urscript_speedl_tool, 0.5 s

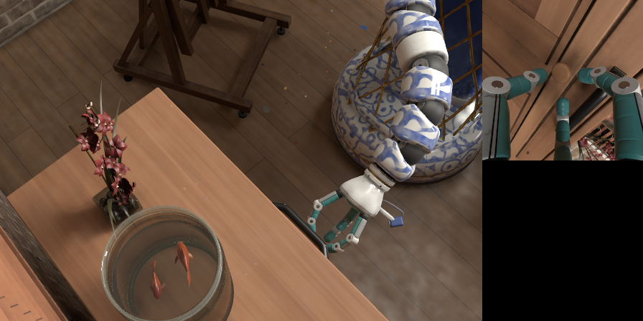R 95 1132 391, -66 50 -57, -38 -87 -32, 44, tips 0 -30 146, 26 15 147, -26 15 147. Camera 1983, -6 89 45, 100 7 0

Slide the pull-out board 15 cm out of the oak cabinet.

speedl(in_tool([0.003, -0.003, 0.033, 0.01, -0.01, 0.00]), a=5)
rq_move(176)
set_thumb([0.000, 0.000, 0.000])
set_index([0.000, 0.000, 0.000])
set_middle([0.000, 0.000, 0.000])
